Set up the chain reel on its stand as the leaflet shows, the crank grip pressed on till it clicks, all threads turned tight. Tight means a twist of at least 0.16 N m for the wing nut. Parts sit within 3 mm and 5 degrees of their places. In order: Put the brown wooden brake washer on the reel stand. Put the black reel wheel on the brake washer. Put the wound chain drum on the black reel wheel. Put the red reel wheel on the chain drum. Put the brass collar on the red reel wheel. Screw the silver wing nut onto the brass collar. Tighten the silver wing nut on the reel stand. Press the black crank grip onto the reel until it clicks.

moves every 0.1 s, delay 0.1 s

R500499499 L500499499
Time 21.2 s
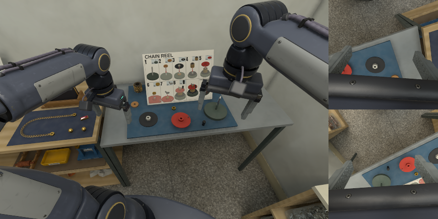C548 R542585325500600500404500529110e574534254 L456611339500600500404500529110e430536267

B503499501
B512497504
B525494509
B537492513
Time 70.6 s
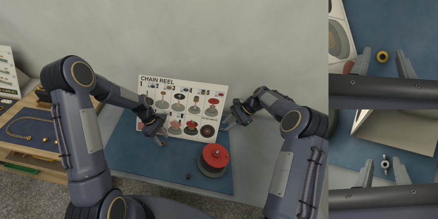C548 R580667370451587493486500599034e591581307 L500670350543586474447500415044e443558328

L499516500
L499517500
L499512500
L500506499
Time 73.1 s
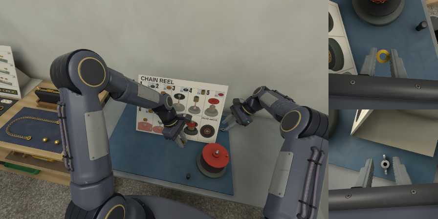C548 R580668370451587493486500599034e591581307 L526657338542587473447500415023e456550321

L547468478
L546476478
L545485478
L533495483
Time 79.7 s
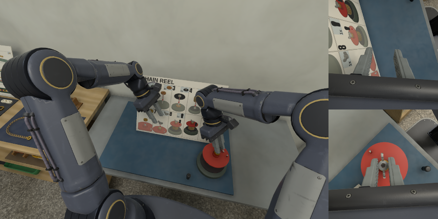C548 R557642324530587460421500439017e570549289 L495637358543586473447500415038e442546312

R500501499
R500503499
R501504499
R501504499
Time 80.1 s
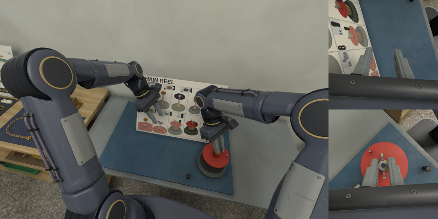C548 R557643324530587460421500439017e570549289 L495637358543586473447500415038e442546312

R500504499
R500504499
R500504499
R500503499
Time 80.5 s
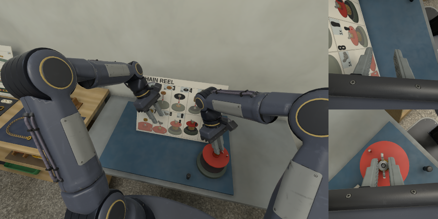C548 R557645324530587460421500439017e570550290 L495637358543586473447500415038e442546312

hold
hold
R500501499500503500500
R500501499500507500500
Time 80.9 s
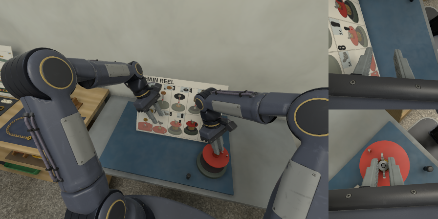C548 R557646324531587460421500439017e570550291 L495637358543586473447500415038e442546312

R500501498501513501500
R500501498501519501500
R499501498500522500500
R499501498500521500500
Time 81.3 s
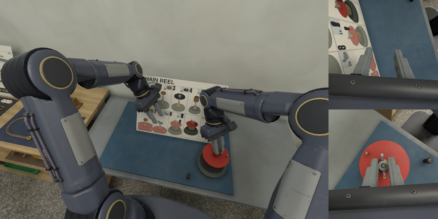C548 R557646324521587455409499458017e571551291 L495637358543586473447500415038e442546312

R500501499500515500500
R500501499500510500539
R500501499500505500500
hold
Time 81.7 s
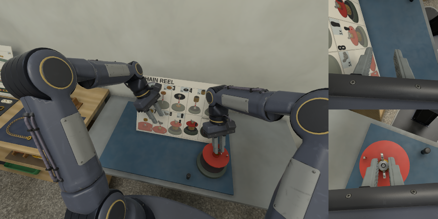C548 R556646324512586451403499476017e573551291 L495637358543586473447500415038e442546312

hold
hold
hold
hold
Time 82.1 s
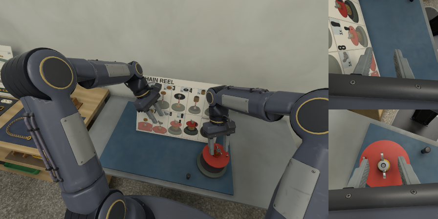C548 R556646324511586451403499477056e573551291 L495637358543586473447500415038e442546312

hold
R500499499501500500500
R500499499506501501500
R500500500512500503500
R500500500522499505500
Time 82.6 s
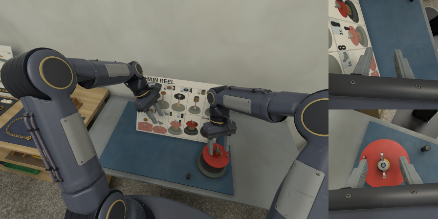C548 R556646324510589456403500478056e573550290 L495637358543586473447500415038e442546312

R500500501529497507500
R500499501528487509500
R500499501521475508500
R500499501511462506500
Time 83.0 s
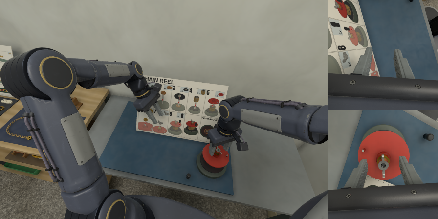C548 R556646325502600493407499464056e579541273 L495636358543586473447500415038e442546312

R500500500505451503500
R500500499502446501500
R500499499500445500500
R500499499500446500500
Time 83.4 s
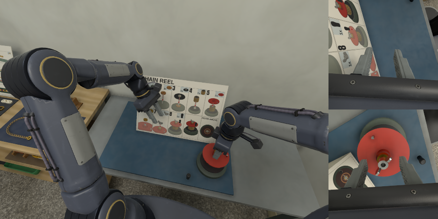C548 R556646325499600500455500411056e584541268 L495637358543586473447500415038e442546312

R500500499500450500500
R500500499500462500500
R500499499500475500475
R500499499501488500500
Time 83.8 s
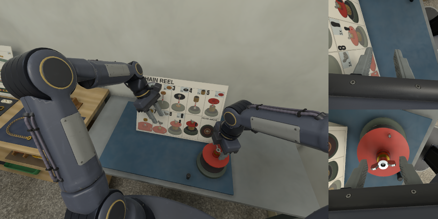C548 R556646325499600500514500401056e589543269 L495637358543586473447500415038e442546312

hold
R500500499500500500500
hold
hold
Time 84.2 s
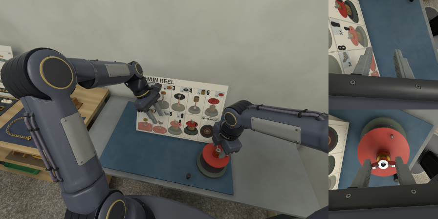C548 R556646325499600500525500403042e589544269 L495637358543586473447500415038e442546312

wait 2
R500500498500524500500
R500500498500549500500
R500500498499559500500
R500500499499559500500
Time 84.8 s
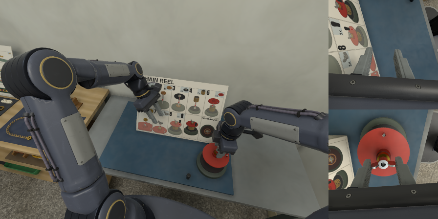C548 R556646325499600501478500402042e587542268 L495637358543586473447500415038e442546312

R500500499499558500500
R500500498499559500500
R500500499500558500500
R500500499500558500500
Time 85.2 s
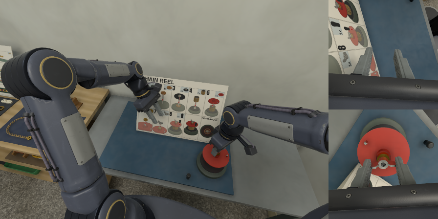C548 R556646325500600500411500454042e582540268 L495637358543586473447500415038e442546312

R500500499500558501500
R500500499500558501500
R500500499500559500500
R500500499500559500500
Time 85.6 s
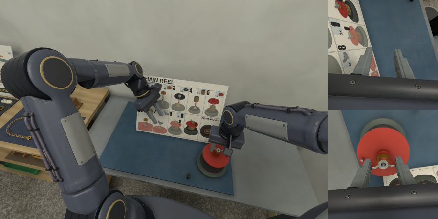C548 R556646325500600500404500527042e577538267 L495637358543586473447500415038e442546312

R500500499500558501500
R500500499500558501500
R500500499500559500500e490498500
R500500499500559500500
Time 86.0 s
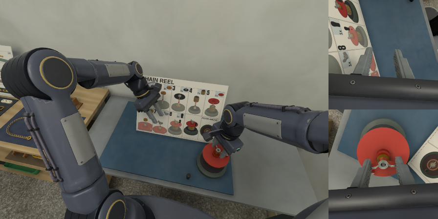C548 R556646325499600500471500596042e571537267 L495637358543586473447500415038e442546312

R500500498500557500500
R500500498500559500500
R500500498499558500500
R500500498499559500500
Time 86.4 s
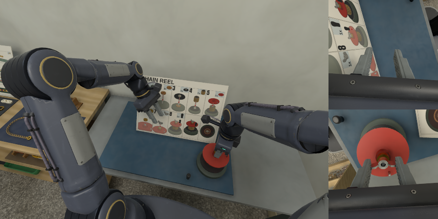C548 R556646325500600500544500590042e565536266 L495637358543586473447500415038e442546312

R500500498500558500500e476499501
R500500498500554500511e464500501
R500500499500534500500
Re488501502
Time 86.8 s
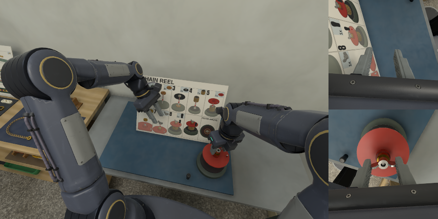C548 R556647325500600500598500519042e554535266 L495637358543586473447500415038e442546312

hold
R501499499500496500500e497501501
R501499499500477500500e500501501
R500499499500455500500
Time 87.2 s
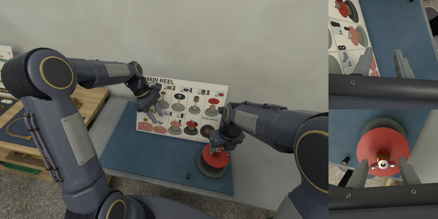C548 R556647325500600500598500521053e551535267 L495637358543586473447500415038e442546312

R500499499500446500500
R501500499500443500500
R500500499500444500500
R500499499500445500500
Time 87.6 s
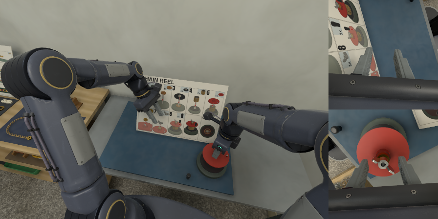C548 R556647325500600500553500585053e557535267 L495636358543586473447500415038e442546312

R500499499500444500500
R500499499500443501500
R500500498500444501500
R501500499501443500500
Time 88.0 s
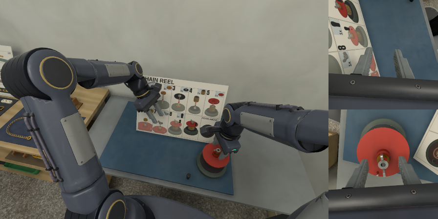C548 R556646325499600500472500596053e565536267 L495637358543586473447500415038e442546312

R500500499501444500500
R500499499500445500500
R500499499500445500500
R500499499500443500500
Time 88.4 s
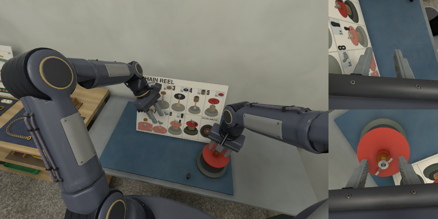C548 R556647325500600500410500544053e572537267 L495636358543586473447500415038e442546312

R500499499500443500500
R500499499501443500500
R500500499501444500500
R500500498500445500500
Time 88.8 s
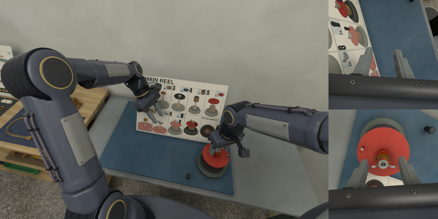C548 R556646325499600500408500461053e577539267 L495637358543586473447500415038e442546312

R500500499500445500500
R500500499500445500500
R500500499501444500500
R500499499501443500500
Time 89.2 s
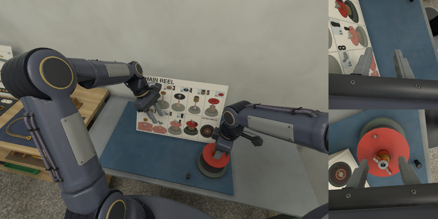C548 R556647325499600500457499410053e582541268 L495636358543586473447500415038e442546312

R500499499501444500500
R501499499500444500500
R501500499500445499500
R500500499501444500500
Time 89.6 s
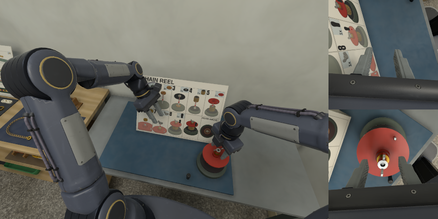C548 R556647325499600500548500412053e587543269 L495636358543586473447500415038e442546312

R500500498501444500500
R500499499500444500500
R500499499500445500500
R500499499500449500478
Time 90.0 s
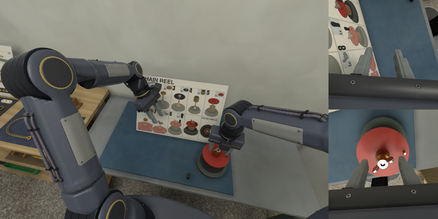C548 R556647325500600500595500468053e592545270 L495636358543586473447500415038e442546312

R500500499500467500500
R499500500501488500500
hold
R500499499500500500500
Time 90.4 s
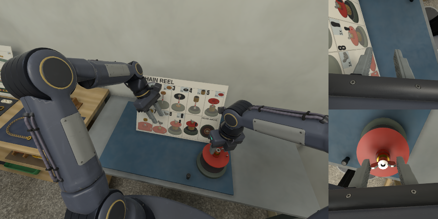C548 R556647325500600500599500517043e595547270 L495637358543586473447500415038e442546312

hold
hold
hold
R500499499500524500500
R500499499500547500500
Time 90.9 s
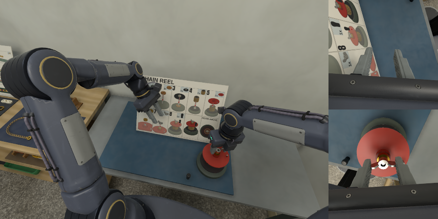C548 R556647325500600500599500517042e595547270 L495636358543586473447500415038e442546312

R500499499500555500500
R500499499500556500500
R500499499500555500500
R500499499500557500500
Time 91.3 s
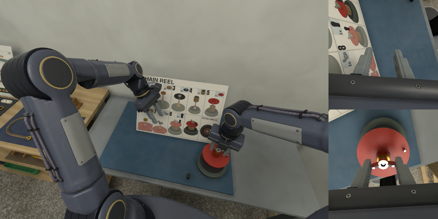C548 R556647325500600500584500445042e591545269 L495637358543586473447500415038e442546312

R500499499500557500500
R500499499500557500500
R500499499500557501500
R500499499500557501500
